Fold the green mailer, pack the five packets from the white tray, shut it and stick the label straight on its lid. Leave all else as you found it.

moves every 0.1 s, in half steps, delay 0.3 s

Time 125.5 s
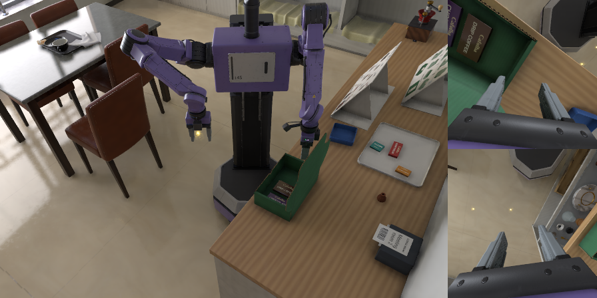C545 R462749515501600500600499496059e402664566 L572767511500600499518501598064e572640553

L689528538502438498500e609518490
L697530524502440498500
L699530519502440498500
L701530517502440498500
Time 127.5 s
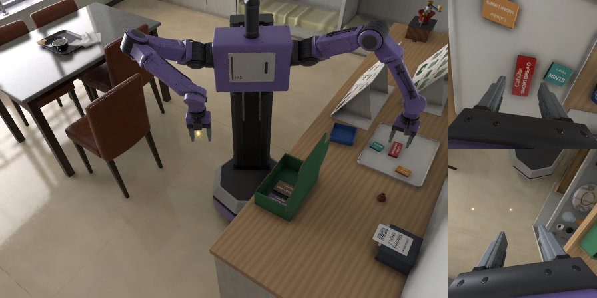C545 R462749515501600500600499496059e402664566 L678781531500600500416500554061e629662556

L498566502
L498566502
L500546500
L500526500500500500460
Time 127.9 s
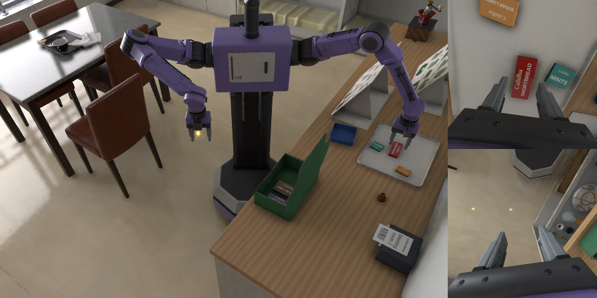C545 R462749515501600500600499496059e402664566 L678785531500600500416500554054e630664555

L500510500500500500460
L500504502500500500490
L500504502500500500490
L500500502500500500490
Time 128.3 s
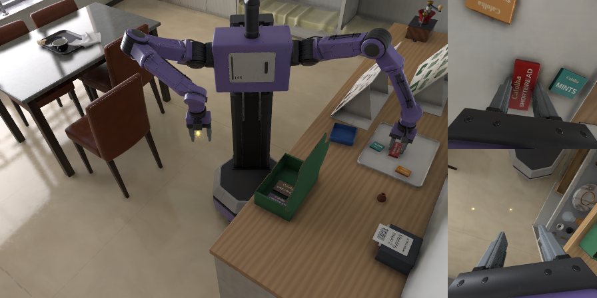C545 R462749515500600500600499496059e402664566 L678792531500600500416500554039e633670554

L498478500
L492452499500504500500
L468428497500512500500
L436416496500522500500
L392428496500534500500
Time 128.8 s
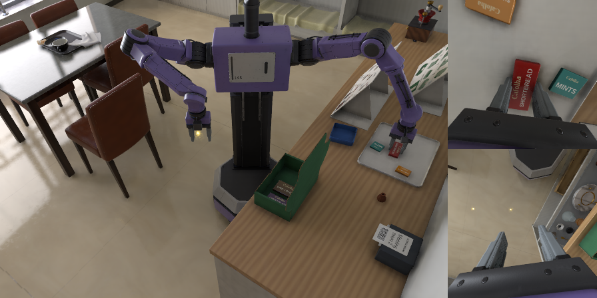C545 R462749515500600500600499496059e402664566 L678791531500600500416500554039e632670554

L358446493500546500500
L334462490500556500500
L322472489502560500500e419430506
L316474491502562502500e417438506
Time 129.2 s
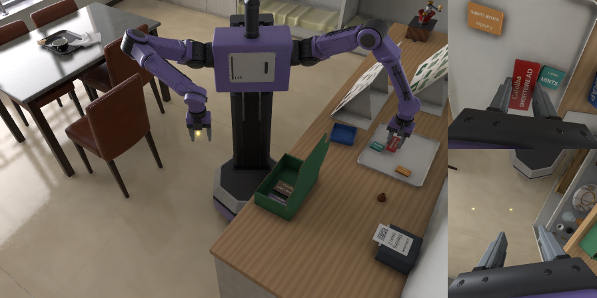C545 R462749515500600500600500496059e402664566 L671781531500600500421500561039e626659555

L314476491502562502500
L314476491500562502500
L314476491500564502500
L314476491500564502500
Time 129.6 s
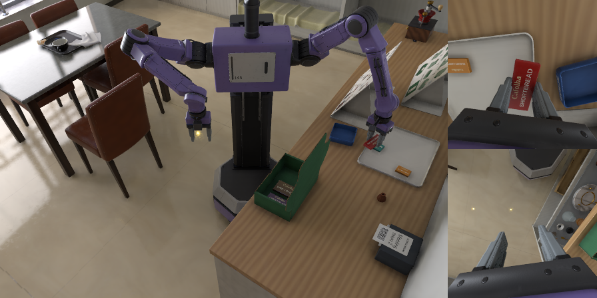C545 R462749515500600500600500496059e402664566 L646775529501600500442501581039e613647556

L314476491500564502500
L314476491502562502500
L317478485502564500500
L323480463502564500500
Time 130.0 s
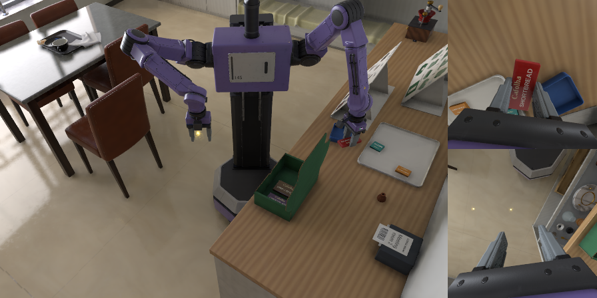C545 R462749515500600500600500496059e402664566 L618772527501600499471501596039e599640556

L335484436500566502500e423504491
L353490402500566502500e445520469
L371496373500566504500e462536450
L387506357500564502500e470554431
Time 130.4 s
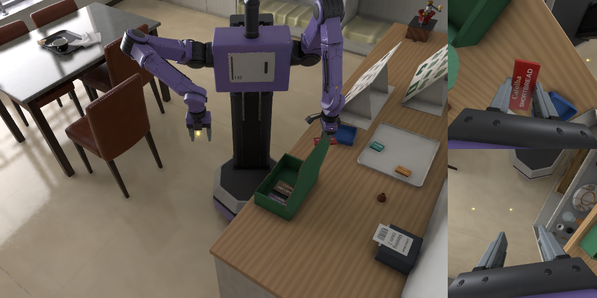C545 R462749515500600500600500496059e402664566 L591768525501600500503500600039e582636558

L397522354500560502500e473568419
L417558378500550502500e476584411
L438594412500536502500
L464614450
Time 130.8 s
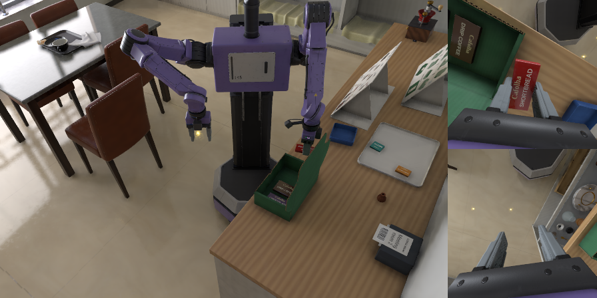C545 R462749515500600500600500496059e402664566 L571767508501600500536500593039e574640552

L482616474498510502500
L493600491
L496580498
L498552500
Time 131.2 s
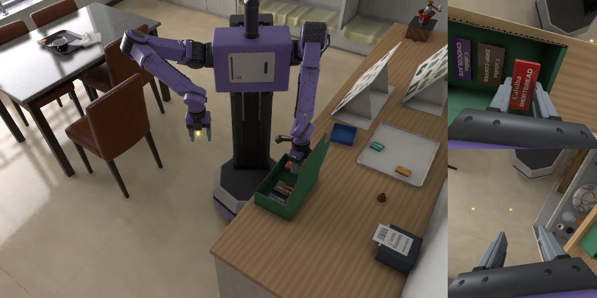C545 R462749515501600500600499496059e402664566 L560778493500600501556499583039e570653539

hold
hold
hold
hold
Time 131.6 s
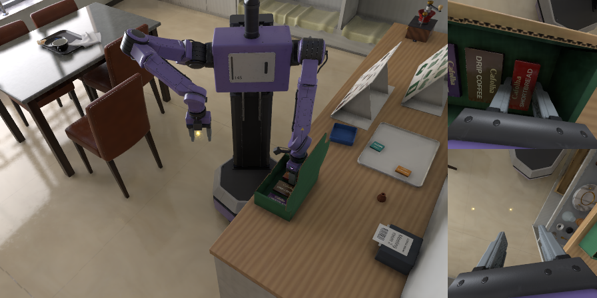C545 R462749515500600500600499496059e402664566 L559791492500600500557500582039e568663532

hold
L500504500500500500511
hold
hold
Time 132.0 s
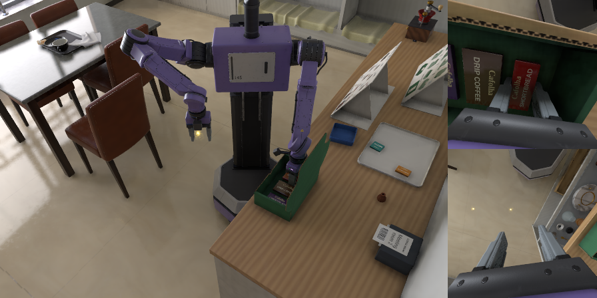C545 R462749515501600500600499496059e402664566 L559792492500600500557500582039e568664532

hold
L500486498
L500458498
L502422500
L504386504
L517374530500502500505
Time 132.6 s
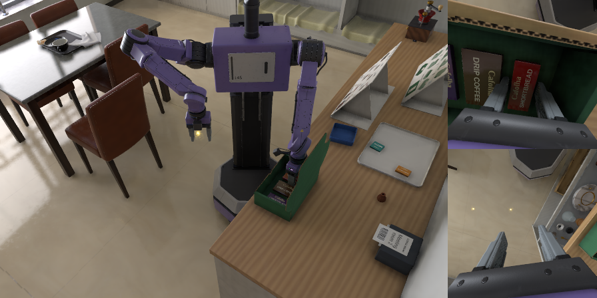C545 R462749515500600500600499496059e402664566 L559792492500600500557500582050e568664532

L540380564
L565410604500504500512
L586446635502506500500
L603476648502508500504
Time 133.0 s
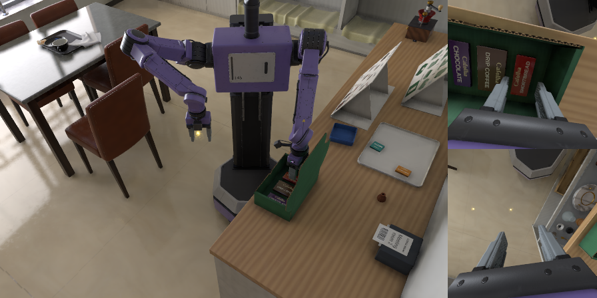C545 R462749515501600500600499496059e402664566 L560778492500600500557500582050e570654538

L617496648502508500500
L635510629502508500500e591470553
L653520601502508500500e605488536
L670526572502508500500e618506523
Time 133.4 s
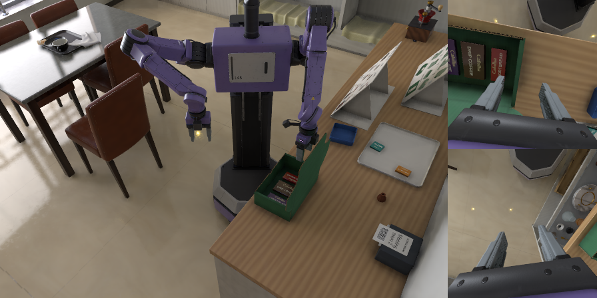C545 R462749515501600500600499496059e402664566 L571767509500600499560501580066e577640552

L682532553502508498500e623520518
L687534542502508498500e625530520
L689536538502508498500
L692536534500508498500
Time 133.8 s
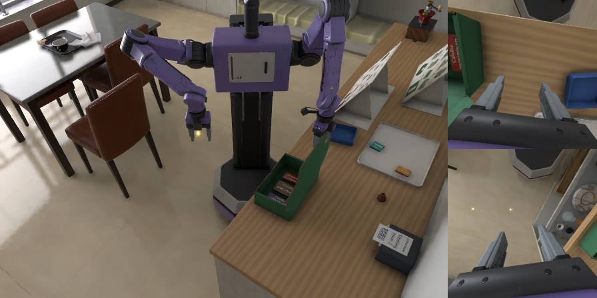C545 R462749515501600500600499496059e402664566 L592769525499600499563501578066e592637559

L694536534500508498500
L688534534500508496500
L678534533
L658530531502506496500e575552531
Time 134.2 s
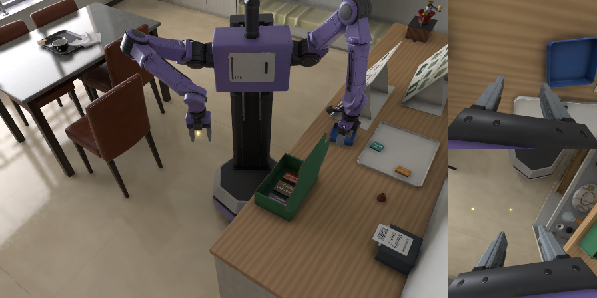C545 R462749515501600500600499496059e402664566 L619773531498600499566501575066e612642564

L638526527e557546517
L605518520502504498500e536534505
L567512512e518522498
L531506507500502498500
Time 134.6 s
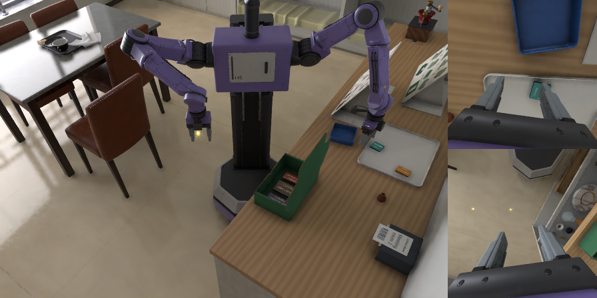C545 R463749515501600500600499496059e402664566 L646778535499600499569501573066e627650570

hold
hold
hold
hold
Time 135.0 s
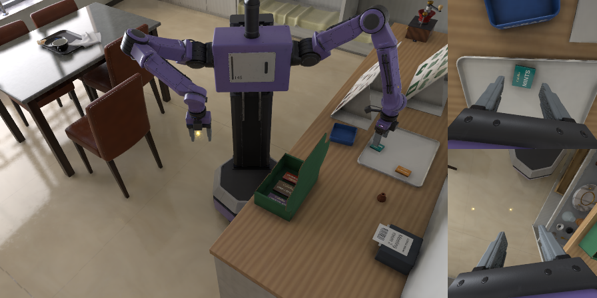C545 R463749515500600500600499496059e402664566 L659781537499600500570501572066e632654571

L500526500500502500493
L498550500500504500500
L498566502
L498566502
